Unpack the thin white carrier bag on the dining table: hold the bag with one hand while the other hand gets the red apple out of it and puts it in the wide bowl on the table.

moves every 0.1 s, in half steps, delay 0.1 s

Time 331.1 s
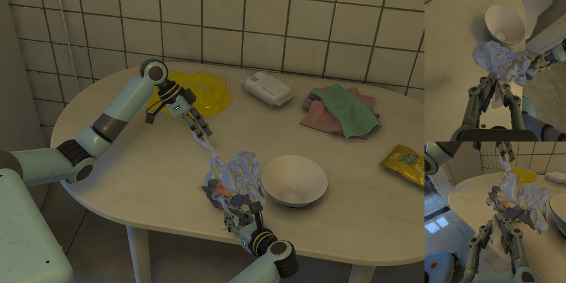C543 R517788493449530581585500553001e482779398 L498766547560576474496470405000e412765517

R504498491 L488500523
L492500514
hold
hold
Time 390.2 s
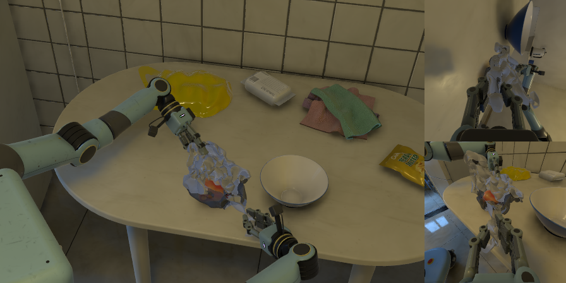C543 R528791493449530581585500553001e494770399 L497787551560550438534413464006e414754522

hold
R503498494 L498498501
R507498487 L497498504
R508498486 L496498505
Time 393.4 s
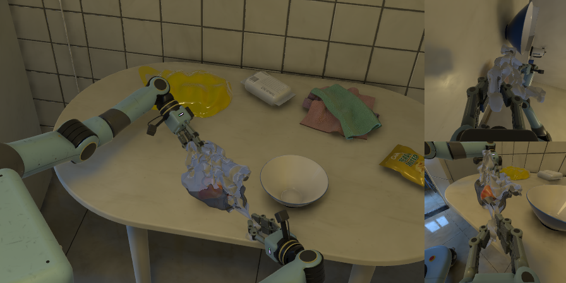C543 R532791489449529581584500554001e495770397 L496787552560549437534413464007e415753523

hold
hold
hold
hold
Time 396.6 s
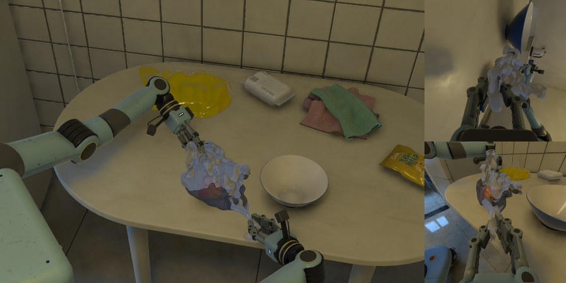C543 R532791489449530581584500554001e495770397 L496787552560549437534413464007e415753523

hold
hold
hold
hold
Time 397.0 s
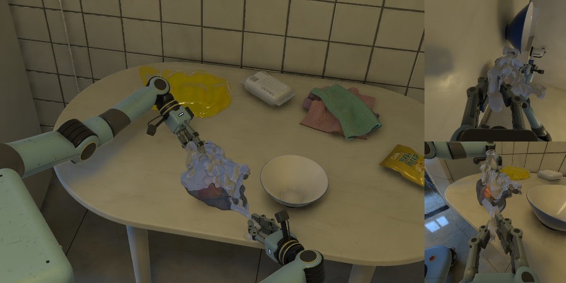C543 R532791489449530581584500554001e495770397 L496787552560549437534413464007e415753523

hold
hold
hold
hold
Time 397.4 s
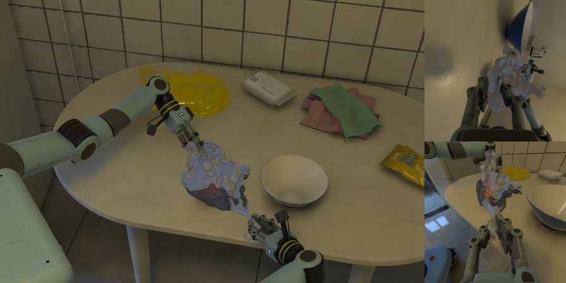C543 R532791489449530581584500554001e495770397 L496787552560549437534413464007e415753523

hold
hold
hold
hold
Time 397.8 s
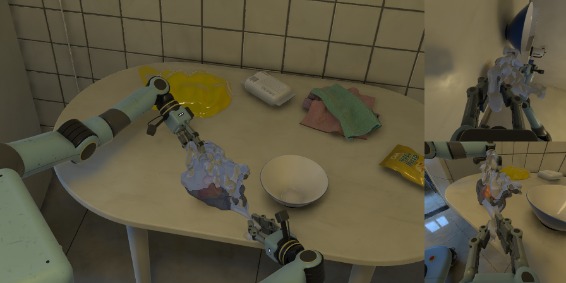C543 R532791489449530581584500554001e495770397 L496787552560549437534413464007e415753523

hold
hold
hold
hold
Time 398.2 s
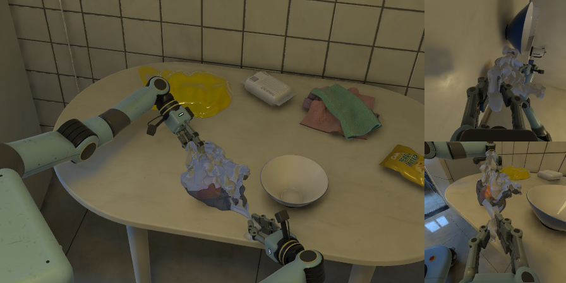C543 R532791489449530581584500554001e495770397 L496787552560549437534413464007e415753523

hold
R496502505 L503488494506500506500
R487508514 L512478484510500510500
R484510520 L515472478514500513500
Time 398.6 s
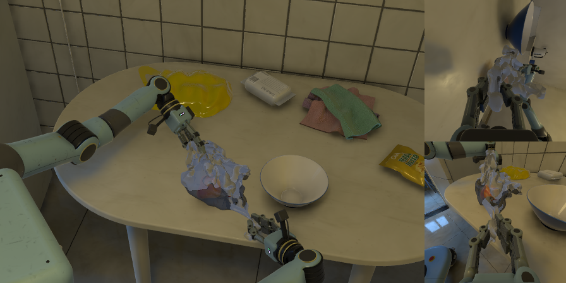C543 R531791490449530581584500553001e495770397 L497786551559552438536415463006e415753523

R484510520 L516474475513500511500
R486508519 L515474473511500512500
R484510520 L517474472511500512500
R486508519 L517474472510500510500
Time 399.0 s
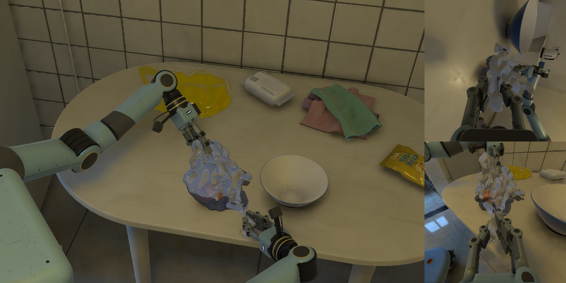C543 R528793494449530581584500554001e494769400 L500781546554563444544422455006e416757520

R488508516 L518474471508498509500
R491508512 L518474471507498508500
R491508512 L517474472507498508500
R491508509 L517474472507498508500
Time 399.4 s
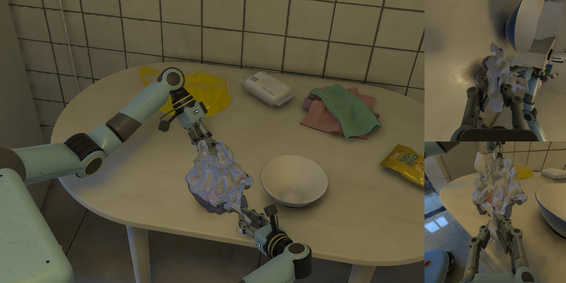C543 R526795497449529581584500554001e493768402 L504776541551569449549428451006e419759516

R493506508 L518474474507498508500
R493506508 L519474473507498508500
R493506508 L516476475507500508500
L509484483505500504500
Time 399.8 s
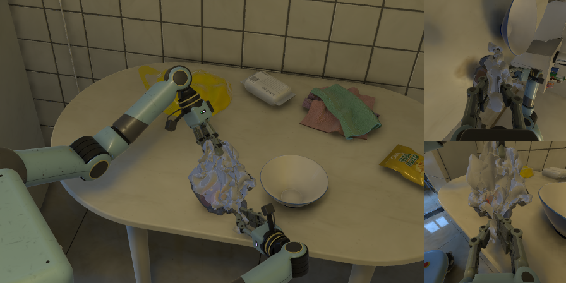C543 R524797499449529581584500554001e493767403 L507771535547575454554434448006e424758513

hold
L499498498
L499498498
hold
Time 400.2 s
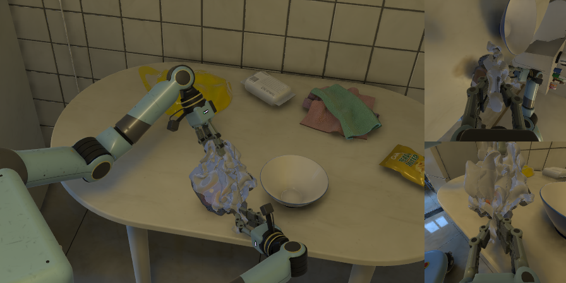C543 R524798500449529581585500553001e492767404 L508770534547576455555435447006e426758512

hold
hold
hold
hold
hold
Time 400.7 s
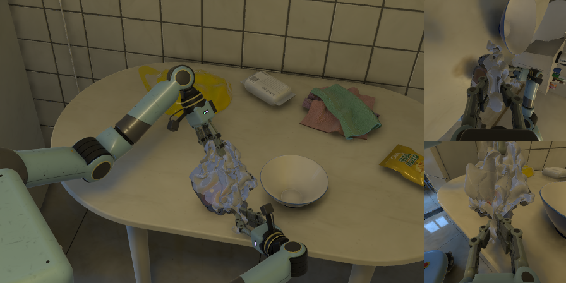C543 R524798500449529581585500553001e492767404 L508770534547576455555435447006e426758511

hold
hold
hold
hold
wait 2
